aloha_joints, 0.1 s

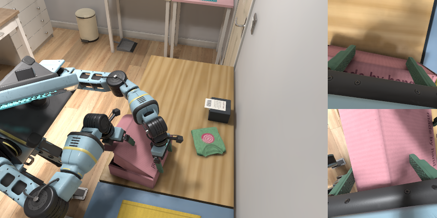R joints 137 26 -82 112 -90 77 3, 483 3 928, 25 35 -91, 97 -12 22, 110. L joints 136 1 -103 51 -82 76 42, 687 6 847, 23 -5 -97, -15 -99 1, 110. Torso joints 266. Base. Camera 769 -618 1813, -11 69 -71, 98 20 4
[2.380, 0.015, -1.798, 0.895, -1.430, 1.330, 0.725, 1.00, 2.388, 0.453, -1.434, 1.958, -1.563, 1.339, 0.051, 1.00, 0.266, 0.000, 0.000, 0.000]

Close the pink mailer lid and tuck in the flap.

[2.378, 0.014, -1.798, 0.895, -1.429, 1.333, 0.720, 1.00, 2.382, 0.455, -1.452, 1.972, -1.616, 1.327, 0.056, 1.00, 0.266, 0.000, 0.000, 0.000]
